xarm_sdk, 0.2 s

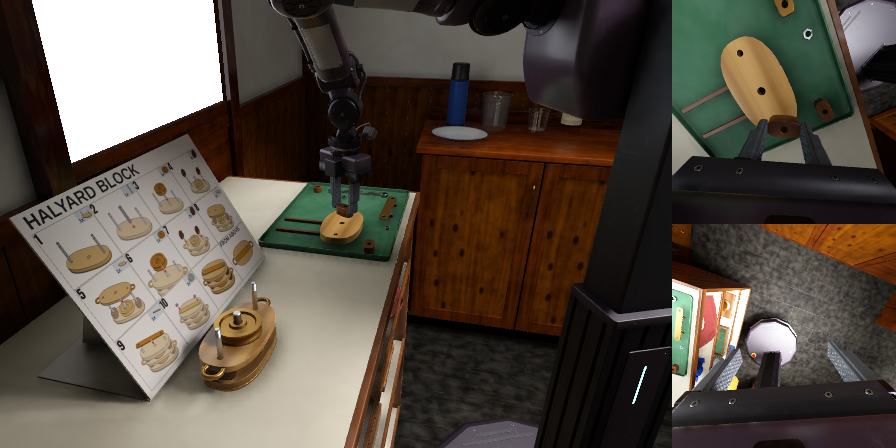R 457 -165 1242, 0 0 -100, 0 -100 0, 110. L 277 418 956, 1 0 -100, -83 -56 -1, 41. Base. Camera -689 613 1371, 89 -16 -42, -18 -98 0
right.set_servo_cartesian([456.9, -164.9, 1242.2, 179.9, 0.2, -0.1])
right.set_gripper_position(850)
left.set_servo_cartesian([276.9, 417.7, 956.0, -179.7, -0.3, -56.0])
left.set_gripper_position(314)
base.move(0.0, 0.0, 0.0)

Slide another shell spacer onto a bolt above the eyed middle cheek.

right.set_servo_cartesian([456.9, -164.8, 1242.3, 180.0, 0.1, -0.1])
left.set_servo_cartesian([232.1, 446.4, 963.2, -179.8, -0.3, -52.5])
left.set_gripper_position(241)
